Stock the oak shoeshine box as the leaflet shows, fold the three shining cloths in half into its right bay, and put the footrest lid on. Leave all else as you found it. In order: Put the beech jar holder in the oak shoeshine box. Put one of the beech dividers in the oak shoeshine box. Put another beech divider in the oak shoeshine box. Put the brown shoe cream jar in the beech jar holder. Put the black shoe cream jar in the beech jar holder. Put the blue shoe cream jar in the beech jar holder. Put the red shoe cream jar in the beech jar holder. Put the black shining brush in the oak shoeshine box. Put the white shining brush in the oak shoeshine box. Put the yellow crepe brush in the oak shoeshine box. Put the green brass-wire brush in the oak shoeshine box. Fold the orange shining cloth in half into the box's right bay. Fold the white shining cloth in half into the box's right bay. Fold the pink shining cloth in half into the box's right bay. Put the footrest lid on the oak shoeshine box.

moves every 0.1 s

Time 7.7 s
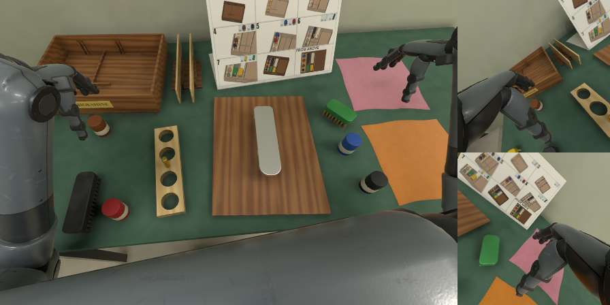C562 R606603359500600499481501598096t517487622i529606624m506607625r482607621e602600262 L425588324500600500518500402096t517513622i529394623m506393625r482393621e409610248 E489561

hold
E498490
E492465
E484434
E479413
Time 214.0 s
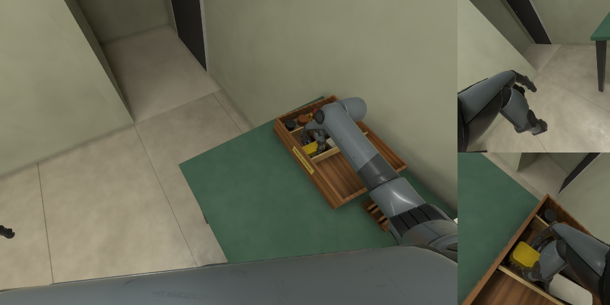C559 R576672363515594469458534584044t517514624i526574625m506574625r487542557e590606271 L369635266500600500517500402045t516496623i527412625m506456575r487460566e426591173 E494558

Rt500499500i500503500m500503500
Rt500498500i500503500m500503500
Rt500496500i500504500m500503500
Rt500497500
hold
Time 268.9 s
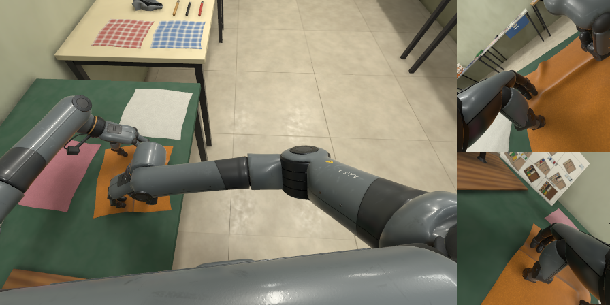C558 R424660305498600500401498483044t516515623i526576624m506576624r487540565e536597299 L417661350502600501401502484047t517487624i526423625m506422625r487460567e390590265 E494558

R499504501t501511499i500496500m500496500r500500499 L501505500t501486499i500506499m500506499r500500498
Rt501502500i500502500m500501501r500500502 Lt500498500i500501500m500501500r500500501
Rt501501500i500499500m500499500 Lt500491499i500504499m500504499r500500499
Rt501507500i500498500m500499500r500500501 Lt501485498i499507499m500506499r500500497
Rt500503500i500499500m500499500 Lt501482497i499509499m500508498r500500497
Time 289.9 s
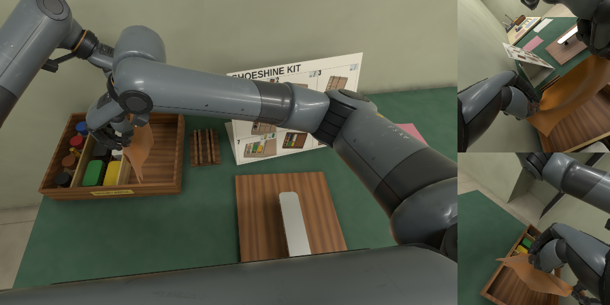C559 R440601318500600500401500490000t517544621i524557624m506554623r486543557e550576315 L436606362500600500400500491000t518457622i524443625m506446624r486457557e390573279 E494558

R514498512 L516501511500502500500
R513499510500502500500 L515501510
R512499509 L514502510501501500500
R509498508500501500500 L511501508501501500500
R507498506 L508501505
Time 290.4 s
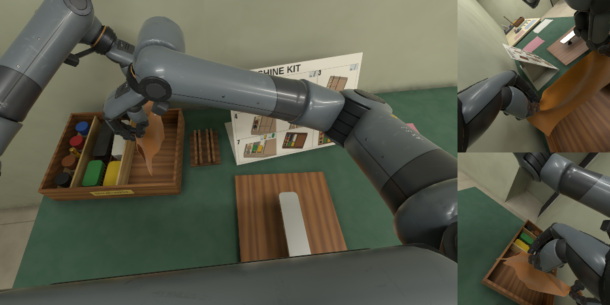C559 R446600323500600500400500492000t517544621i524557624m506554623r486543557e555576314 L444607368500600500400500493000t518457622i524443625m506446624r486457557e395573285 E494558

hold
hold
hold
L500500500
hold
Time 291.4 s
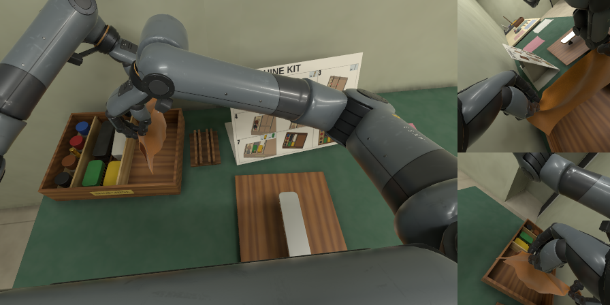C559 R447600324500600500400500493000t517544621i524557624m506554623r486543557e556576315 L445607368500600500400500494000t518457622i524443625m506446624r486457557e396573286 E494558

hold
hold
hold
hold
hold
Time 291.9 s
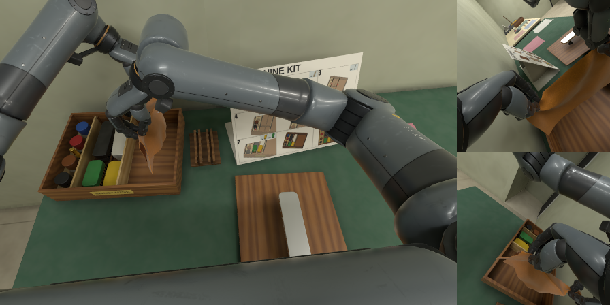C559 R447600324500600500400500493000t517544621i524557624m506554623r486543557e556576315 L445607368500600500400500494000t518457622i524443625m506446624r486457557e396573286 E494558

R503500501500501500500 L504499500
R507500501 L508498501500501500500
R511499502500501500500 L512498502
R514499503500502500500 L514498503500502500500
R515499504500502500500 L517498503
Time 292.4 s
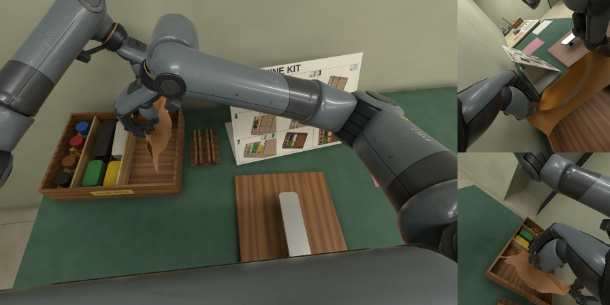C559 R452600325500600500400500495000t517544621i524557624m506554623r486543557e560576314 L450606369500600500400500496000t518457622i524443625m506446624r486457557e398573288 E494558

R515499504500502500500 L518498504500502500500
R514499503500502500500 L517499504500502500500
R512499503500502500500 L517499503500502499500
R511499503500502500500 L516499502500502499500
R510500503500502500500 L515500502500502500500
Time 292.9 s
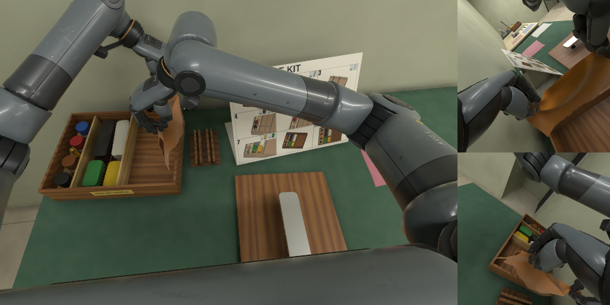C559 R459599327500600500400500499000t517544621i524557624m506554623r486543557e567577313 L459606371500600500400500500000t518457622i524443625m506446624r486457557e404573292 E494558

R509504502500502500500 L514501503500502500500
R508508503500503499500 L515503503500502500500
R507512503500503499500 L514508502500502500500
R505514502500502500500 L513513502500502500500
R502516501 L508515501
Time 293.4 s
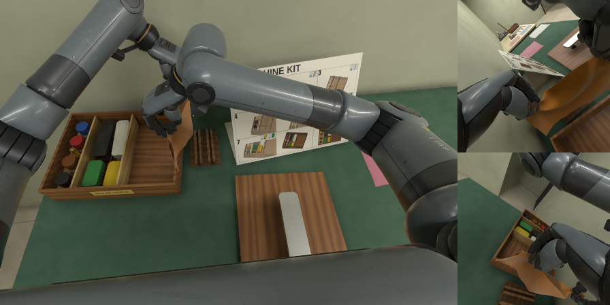C559 R462605329500600500400500503000t517544621i524557624m506554623r486543557e571579310 L467610372500600500400500503000t518457622i524443625m506446624r486457557e409574295 E494558

R499515500 L503516500
R494511499500499500500 L496514500
R490507499500498500500 L490510500501499500500
R486503499500498500500 L483505499
R485502498500498500500 L480503499500498500500
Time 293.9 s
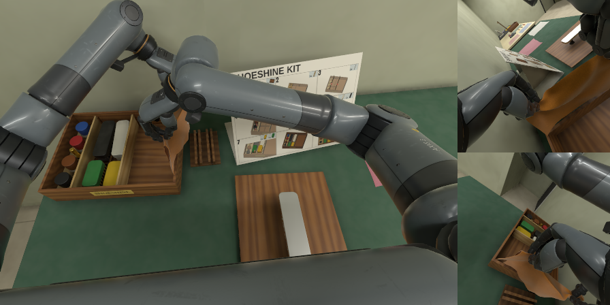C559 R457609328500600500400500501000t517544621i524557624m506554623r486543557e568581310 L462616372500600500400500502000t518457622i524443625m506446624r486457557e408576294 E494558

R490504498501498500500 L483502499
R497506499 L488503499500498500500
R501509500500499501500 L494507499
R501512500 L498512500500499500500
R501515500500499500500 L499516500e500503499
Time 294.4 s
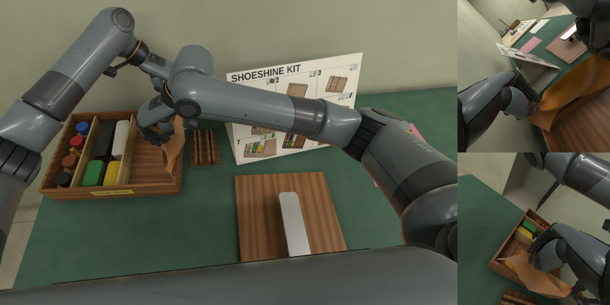C559 R456614328500600500400500499000t517544621i524557624m506554623r486543557e566582310 L457620372500600500400500499000t518457622i524443625m506446624r486457557e405577291 E494558

R501515499 L499517500500499500500e500503499
R501512499 L499514500
R501508500 L500510500
R501505500 L501505500
hold
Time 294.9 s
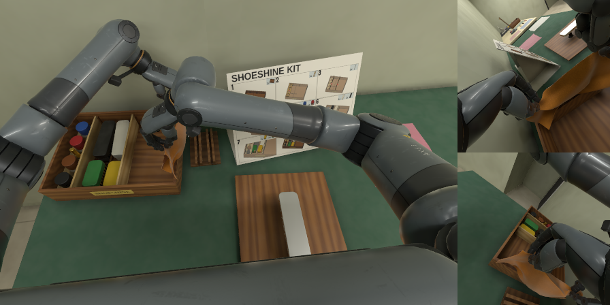C559 R456619328500600500400500498000t517544621i524557624m506554623r486543557e566584309 L457625372500600500400500499000t518457622i524443625m506446624r486457557e406579291 E494558

hold
hold
L499500499
hold
hold
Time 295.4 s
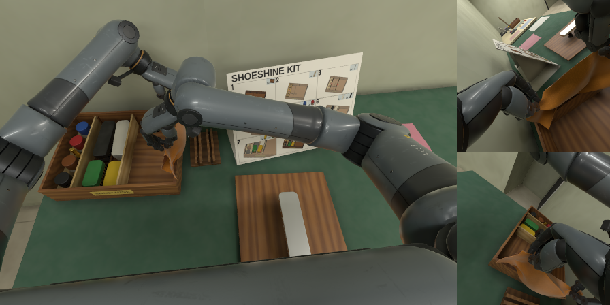C559 R456619328500600500400500498000t517544621i524557624m506554623r486543557e566585309 L457625372500600500400500499000t518457622i524443625m506446624r486457557e406579291 E494558

R500498499500499500500 L499498500500499500500
R500497499 L498496500
R499495500500499500500 L496494499500499500500
R498494500500498500500 L495492499500498500500
R498493499 L493492499
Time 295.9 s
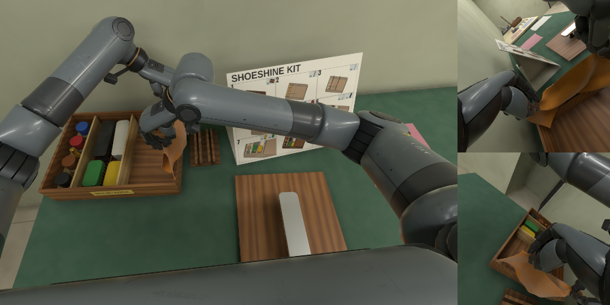C559 R456617328500600500400500495000t517544621i524557624m506554623r486543557e566584309 L455623372500600500400500496000t518457622i524443625m506446624r486457557e404578290 E494558

R497492499499498500500 L492491499500498500500
R497492499499498500500 L492491499500498500500
R497493499500498500500 L491491499500498500500
R496493499500498500500 L491491499500498500500
R495493499500498500500 L491492499500498500500
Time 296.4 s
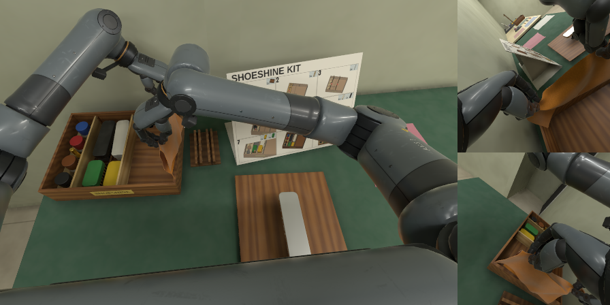C559 R454613327500600500400500492000t517544621i524557624m506554623r486543557e564582311 L450618371500600500400500492000t518457622i524443625m506446624r486457557e401577288 E494558

R495494499500498500500 L492493499499498500500
R496495500500498500500 L492494500
R497497500 L493495500500499500500
R498498500500499500500 L495497500
L498498500500499500500
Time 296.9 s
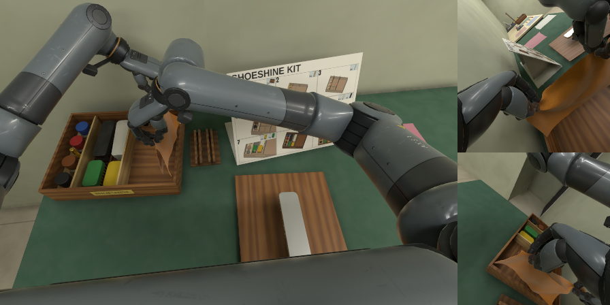C559 R452611327500600500401500489000t517544621i524557624m506554623r486543557e562580312 L447616371500600500400500490000t518457622i524443625m506446624r486457557e399576287 E494558

R499499500
hold
hold
hold
L500500499
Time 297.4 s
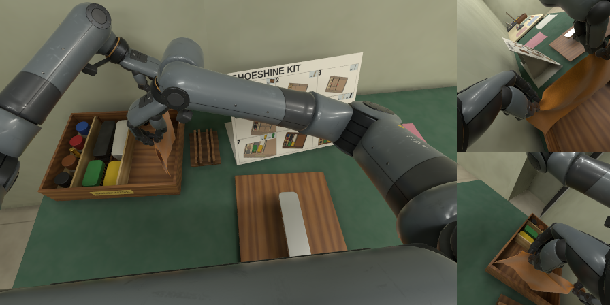C559 R452611327500600500401500489000t517544621i524557624m506554623r486543557e561580312 L447616371500600500401500490000t518457622i524443625m506446624r486457557e399576287 E494558

hold
hold
hold
hold
hold
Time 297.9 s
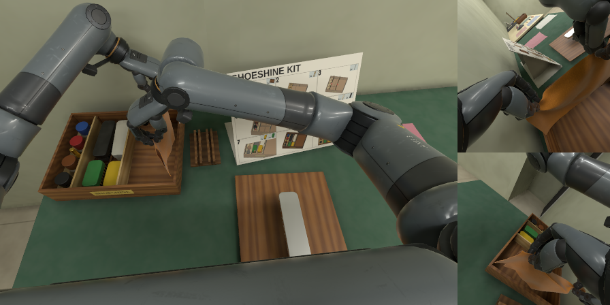C559 R452611327500600500401500489000t517544621i524557624m506554623r486543557e561580312 L447616371500600500401500490000t518457622i524443625m506446624r486457557e399576287 E494558

hold
hold
hold
hold
hold
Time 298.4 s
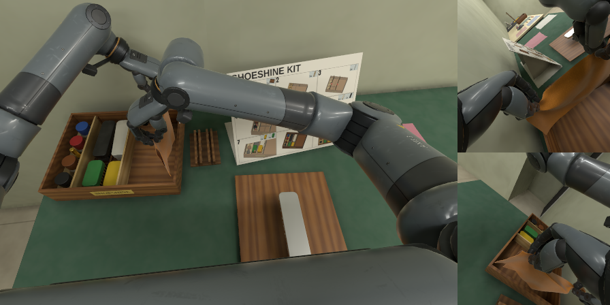C559 R452611327500600500401500489000t517544621i524557624m506554623r486543557e561580312 L447616371500600500401500490000t518457622i524443625m506446624r486457557e399576287 E494558

hold
hold
hold
hold
hold
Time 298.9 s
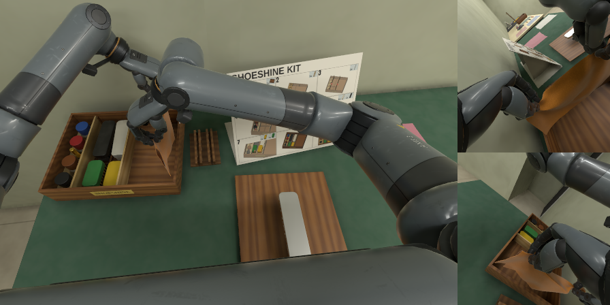C559 R452611327500600500401500489000t517544621i524557624m506554623r486543557e561580312 L447616371500600500401500490000t518457622i524443625m506446624r486457557e399576287 E494558

hold
hold
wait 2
R501497500 L502497500
R501494500 L504495500500501501500
R501491500500501500500 L506492500500502501500
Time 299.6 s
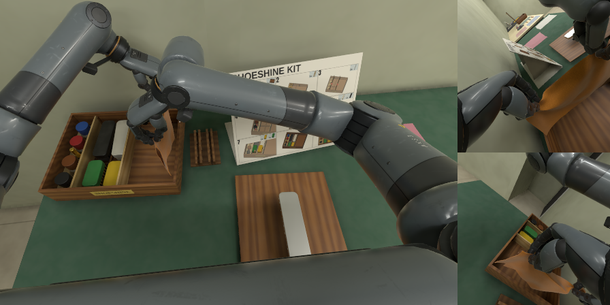C559 R452610327500600500401500489000t517544621i524557624m506554623r486543557e561580312 L448615371500600500400500490000t518457622i524443625m506446624r486457557e399576288 E494558

R502489499500502500500 L508490500500502500500
R503488499500502500500 L510489500500502500500
R505488500500502500500 L511489500500502500500
R506489500500502500500 L511490500500502500500
R506490500500502500500 L512492500500503500500
